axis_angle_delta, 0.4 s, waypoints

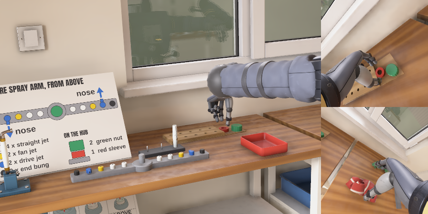R 559 -155 1052, 0 0 -100, 100 0 0, 96, tips 15 -12 123, 21 106 124, 4 106 125, -13 107 122, -28 104 102. L 743 270 846, 0 0 -100, -98 -18 0, 48, tips 15 -15 125, 24 -78 126, 6 -79 125, -10 -40 66, -21 -39 60. Base. Camera -806 761 1314, 96 -16 -24, -18 -98 -6

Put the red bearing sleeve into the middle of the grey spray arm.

right position: 0.0 0.0 0.0
left position: -0.1 0.0 -2.6; rotation: 0.49 -0.34 -0.80 0.1; gripper: 4.8; thumb: 0.0 0.0 0.0; middle: 0.0 0.0 0.0; ring: 0.0 0.0 -0.1; little: 0.0 0.0 0.0
base: 0.0 0.0 0.0
